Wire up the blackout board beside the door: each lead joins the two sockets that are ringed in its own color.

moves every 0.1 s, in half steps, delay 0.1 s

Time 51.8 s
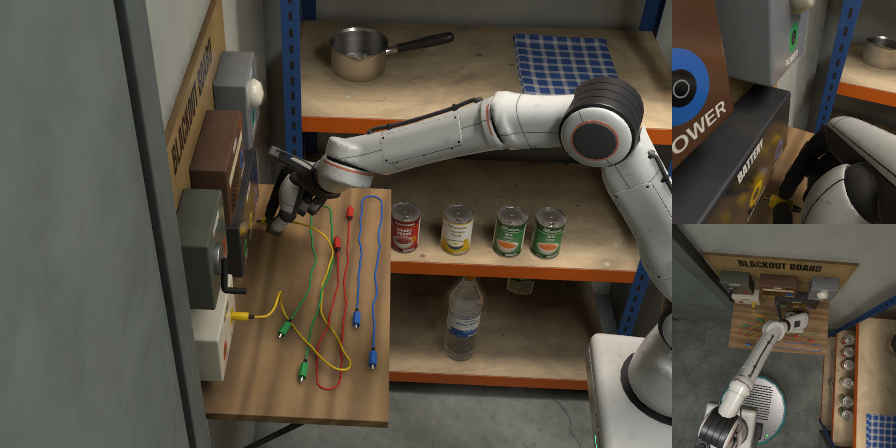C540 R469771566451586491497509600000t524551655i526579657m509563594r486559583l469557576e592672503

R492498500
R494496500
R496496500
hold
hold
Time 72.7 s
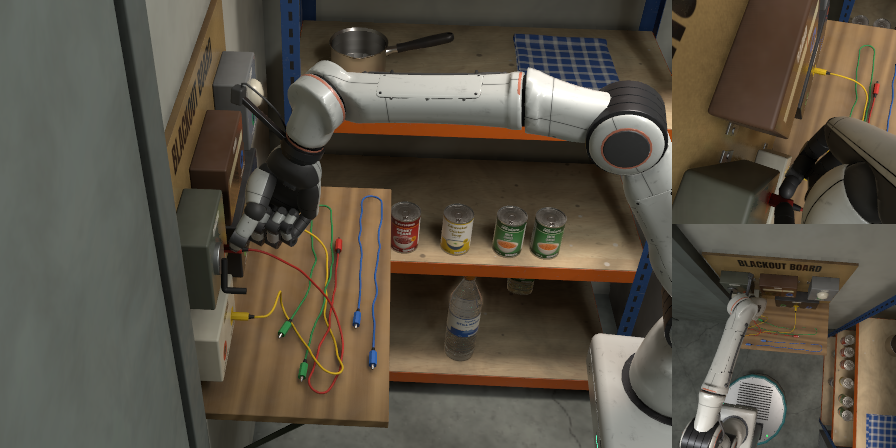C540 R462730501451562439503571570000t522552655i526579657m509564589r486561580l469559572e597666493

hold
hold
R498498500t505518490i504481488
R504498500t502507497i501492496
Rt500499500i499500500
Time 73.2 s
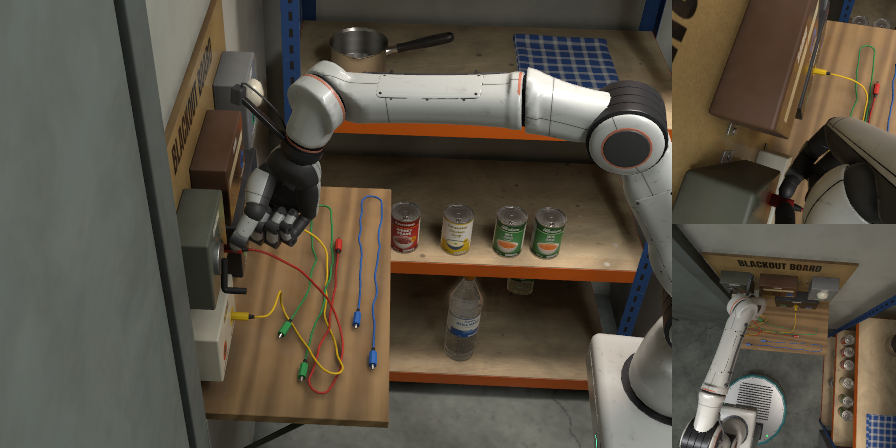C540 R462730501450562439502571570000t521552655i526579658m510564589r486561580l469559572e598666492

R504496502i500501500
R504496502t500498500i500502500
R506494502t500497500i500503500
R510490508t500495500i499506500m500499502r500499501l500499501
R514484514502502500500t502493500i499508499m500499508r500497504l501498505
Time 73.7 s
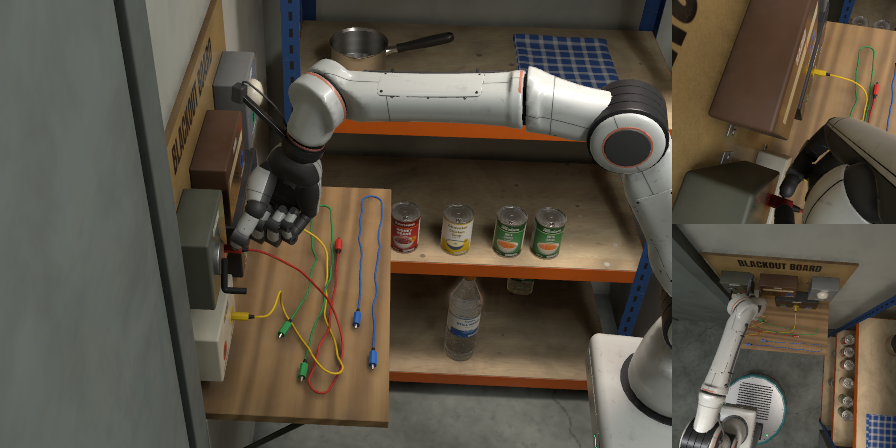C540 R462729502450562439502571570004t521548655i525583658m510564589r486561580l469559572e599665493

R519478523504506496500t502495500m500499508r500495506
R527474531508514492500t502498500m499500509r500498509l501498508
R533484537512520488500m499500508
R537496539516524484500t501500500m500499507r500499504l500500504
R541510541517526482500r500500503l500500502
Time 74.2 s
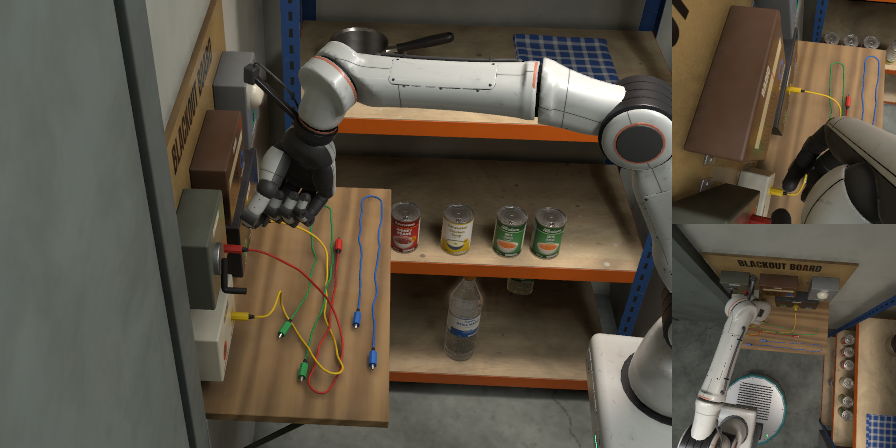C540 R470726512448571452518564575011t524544655i525590657m509562603r486557590l469556582e602664492

R543522541516526484500m500500502r500500503l501500502
R547534543516526484500l501500502
R549540544516526484500m500500501r500500502l501500502
R549546546518526485500m500500501
R547550543518526485500
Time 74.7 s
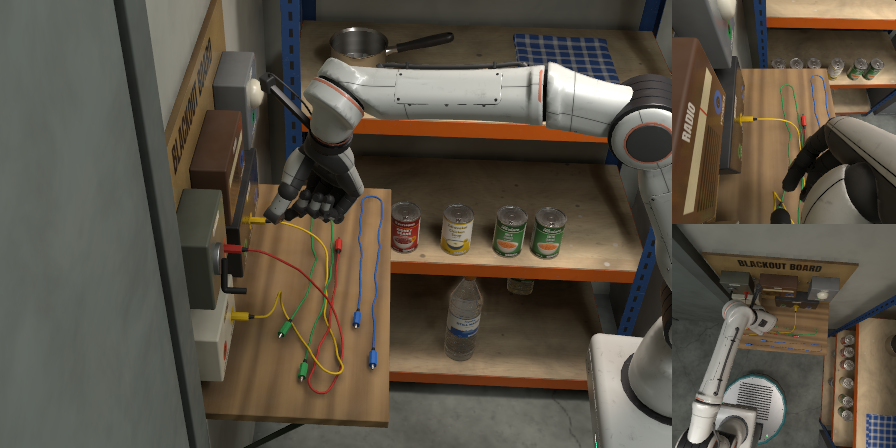C540 R482736525449583477544548575011t524544655i525590657m509561605r486557594l470556585e604662490

R549554544516526484500
R547556541516526486500
R545560541516526486500
R545562539516526486500
R543562539516526486500
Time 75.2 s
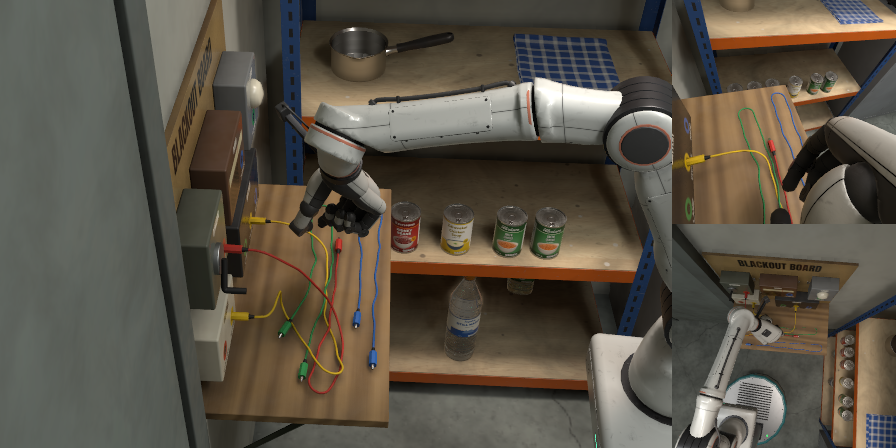C540 R495754539458591503568530567011t524544655i525590657m509561605r486557594l470556585e601664491

R541562537516528486500
R537562537516528486500
R533562535516528486500
R529562535516528486500
R523558535514528486500
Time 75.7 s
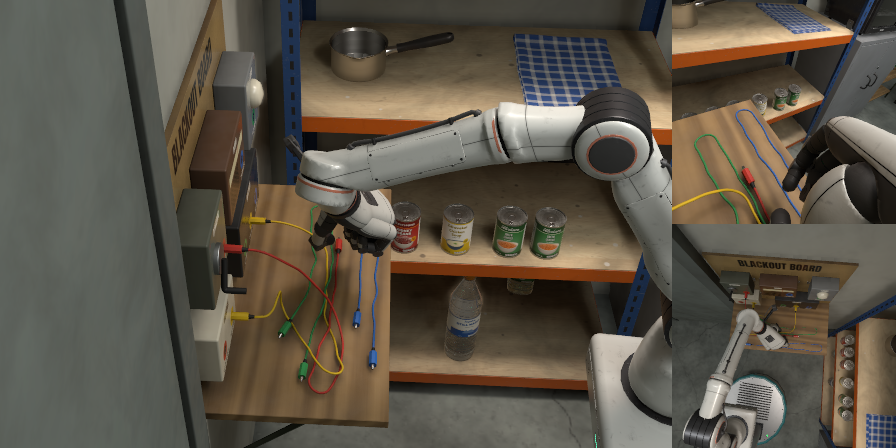C540 R503769549471593523585514551011t524544655i525590657m509561605r486557594l470556585e591671493

R515550532514526488500
R509542528514524490500
R503528520512520492500
R500518514508514494500
R500508508504508496500
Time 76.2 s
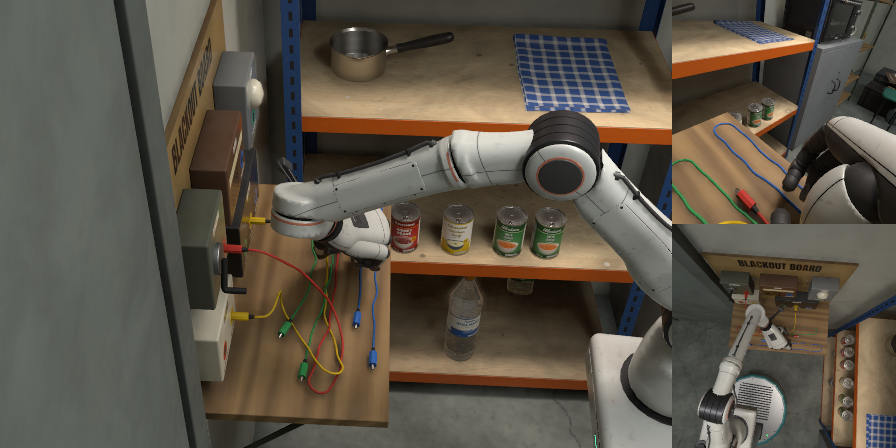C540 R506779557485591538594501534011t524544655i525590657m509561605r486557594l470556585e578682496

hold
hold
hold
R500506510
R495514522
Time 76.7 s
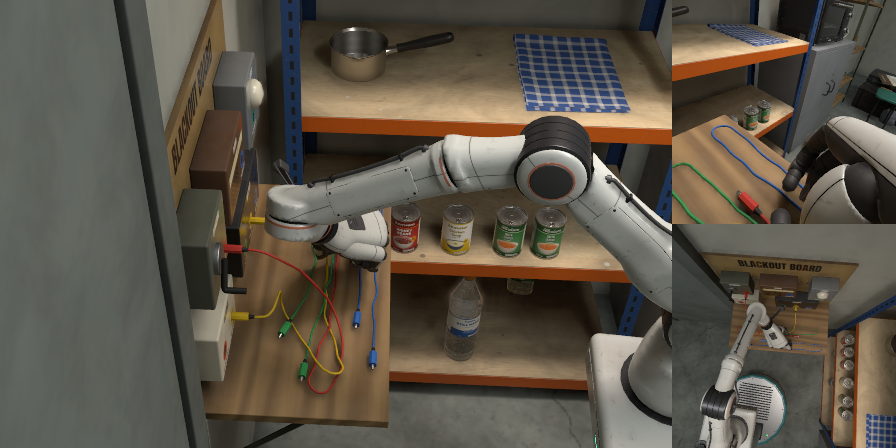C540 R506781559487591539595500532011t524544655i525590657m509561605r486557594l470556585e577683497

R491522530
R491524532500500502500
R493522530
R495516524
R496512514
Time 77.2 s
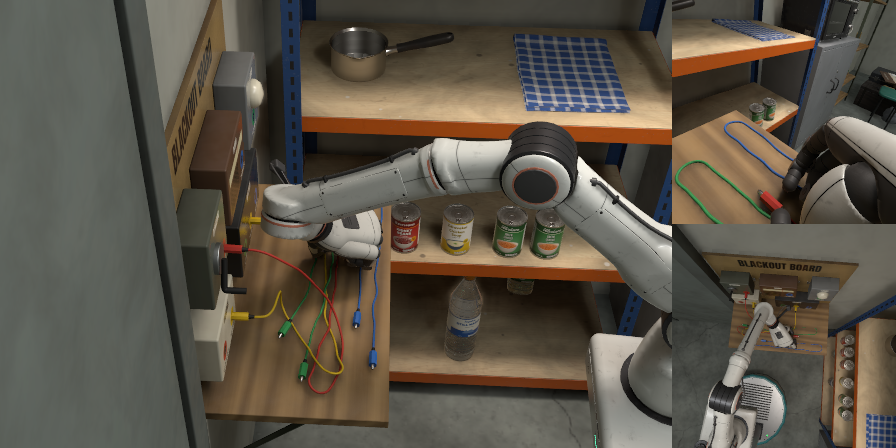C540 R503786566487591539595500532011t524544655i525590657m509561605r486557594l470556585e573689501

R498506508
hold
hold
R502500500
hold
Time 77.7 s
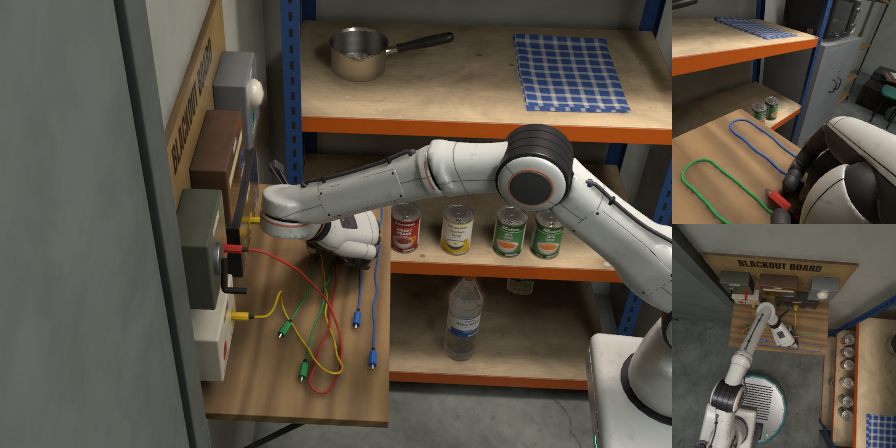C540 R503788567486591539595501532011t524544655i525590657m509561605r486557594l470556585e573690502

hold
hold
R502498500498500500500t500505500i500495500
hold
Ri500495500
Rt500503500i501494500
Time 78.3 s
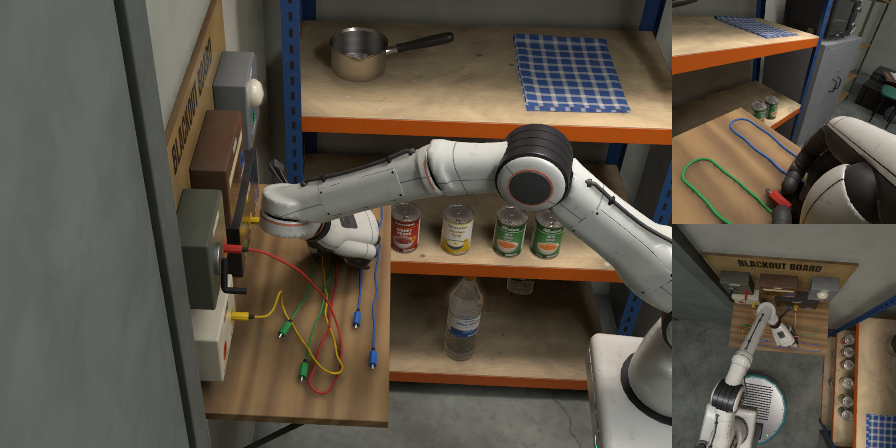C540 R502788567486591538595501532004t524548655i525586657m509561605r486557594l470556585e573690502

hold
R502500498t500503500i501494500
R502502498t500503500i500494500
R502504500t500499499i500499499
R502506500t501502499i501497498m500500499r500500499l500500499
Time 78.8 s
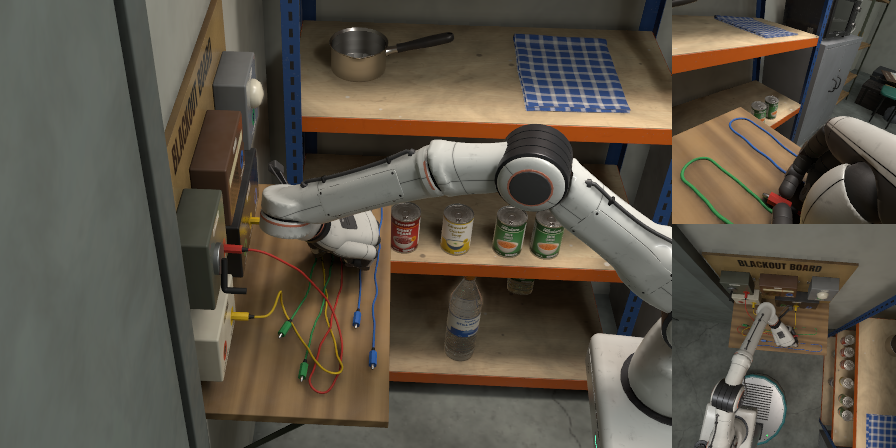C540 R503788567486591538595501532000t524550654i526579657m509561605r486557594l470556585e573690502

R502506500t501505498i501494497m500500496r500500496l500500496
Rm500499495
Rt501506498m500500495r500500496l501501496
Ri501494497m500500495r500500496l501501496
Rt500507498m500500495r500500496
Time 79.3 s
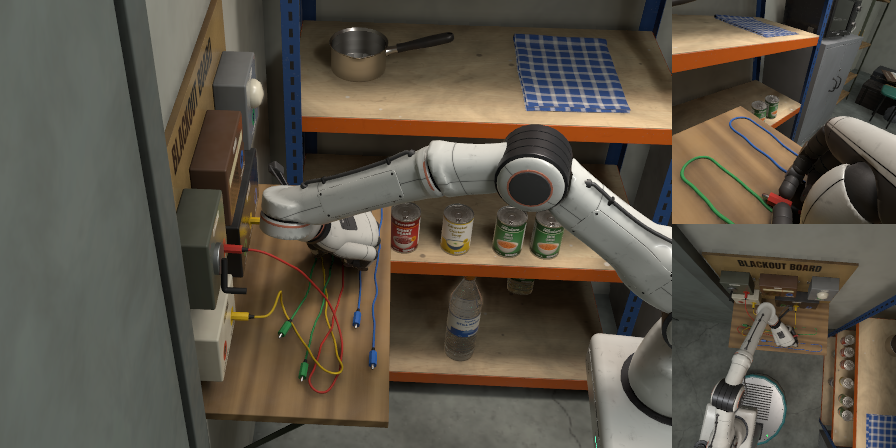C540 R502788567486591538595501532000t525550654i526578657m509561598r486557587l470557579e572690502

Rm500500496r499501496l500501497
Rm500500496r499501496l500501497
Rm500500496r500501496l500501497
R504494496
R506482490m500501497r500501497l500501497
